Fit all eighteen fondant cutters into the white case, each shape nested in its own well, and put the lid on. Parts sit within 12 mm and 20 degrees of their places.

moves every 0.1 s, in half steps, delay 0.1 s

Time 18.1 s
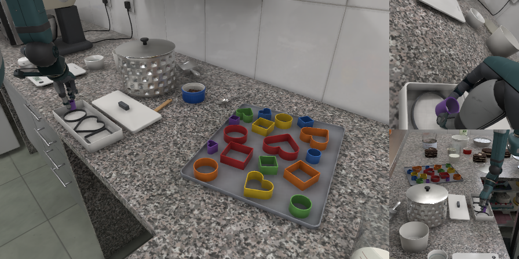C534 R390606455498600498498502600011t516529624i515566625m507543568e396465420

R499530503505502502500
R499534503505502502500
R499530503505502502500
R500524500
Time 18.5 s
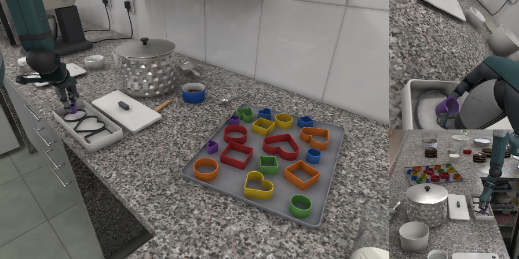C534 R390611456497600501499499600011t516529624i515566625m507543568e396470422

R501518502
R500510500
R500504500
hold
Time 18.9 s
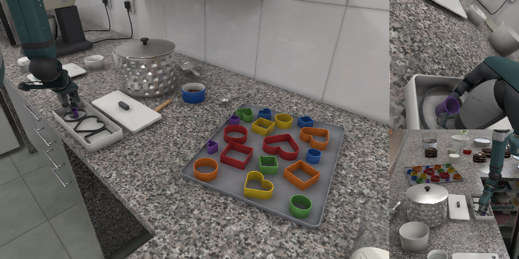C534 R390615456496600502499498600011t516529624i515566625m507543568e396475423

hold
Rt500502500
Rt500501500i500499500
Rt500499500i500501500
Rt500497500i500503500
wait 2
R500496500t500497500i500502500m500500502
R500484500t500497500m500500504
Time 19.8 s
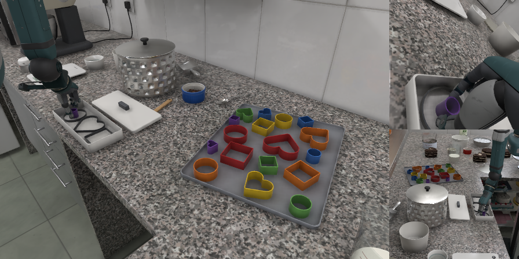C534 R390615456496600502499498600015t515526624i515569625m507543568e396475423

R500470500m500500505
R500462500i500501500
R505462498
R528464489500506500500m500500501
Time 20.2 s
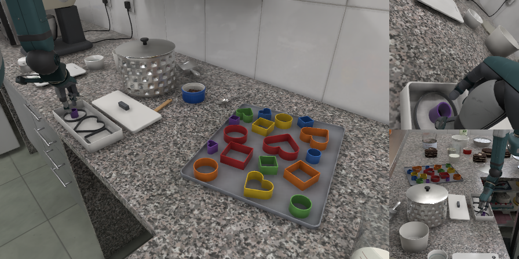C534 R390609456496600503499497600019t515523624i515571625m507543573e396470421

R554470480500512500500t500493500i500506500
R580480473499518498500
R596490465499522498500
R604496464499524498500t500498500
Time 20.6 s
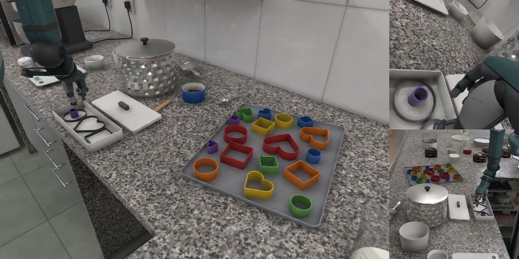C534 R402603452497600503509498600027t515517624i515576625m507543574e403463419

R606500463499526498500
R607500465499526498500
R608500462499526498500
R608500462499528498500
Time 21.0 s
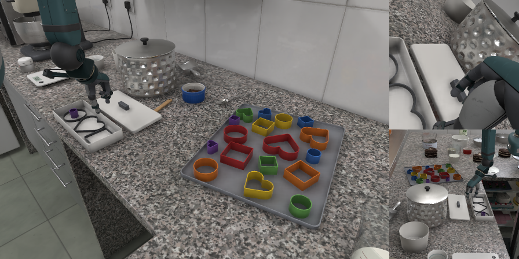C534 R424603444499600503528498596029t515516624i515577625m507543574e419463417

R608500462499528498500
R608500462499526498500
R608500462498526496500
R607500460499526498500
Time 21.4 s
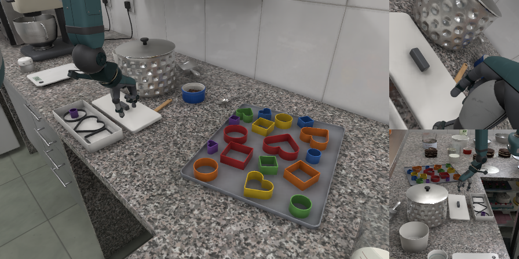C534 R445603436500600502546498589029t515516624i515577625m507543574e435463411

R609500459497526499500
R609500459497526499500
R608500462499524498500
R607500460499524498500
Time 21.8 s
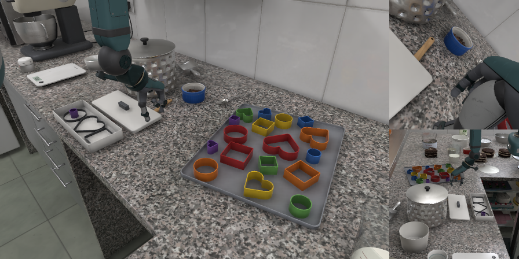C534 R467603429501600501563499578029t515516624i515577625m507543574e449462403

R607500460499522498500
R607500460497522499500
R607500460497520499500
R606498458499520498500
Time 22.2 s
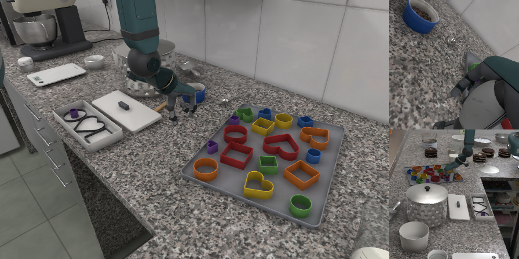C534 R489603421501600499575499567029t515516624i515577625m507543574e460463393

R604498459499518498500
R605498461499516498500
R607500460499516498500
R604500459497516499500
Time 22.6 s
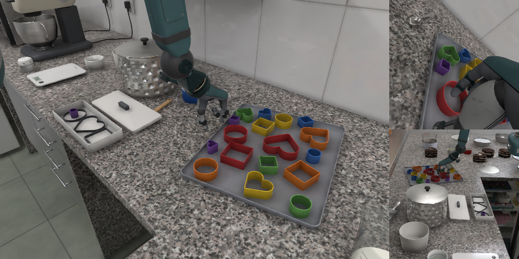C534 R511603413502600498583499556029t515516624i515577625m507543574e468465383

R604500459497514499500
R605498461499514498500
R603498462499512498500
R603498462499512498500
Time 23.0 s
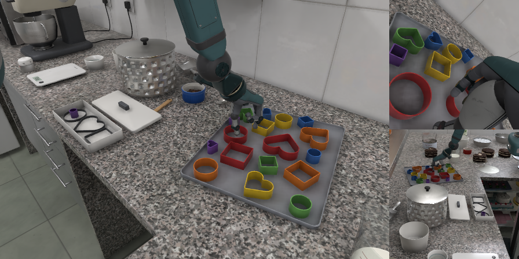C534 R533603405502600497588500547029t515516624i515577625m507543574e474470375

R603500460497512499500
R604500459497510499500
R603500462499510498500
R596504465499508498500
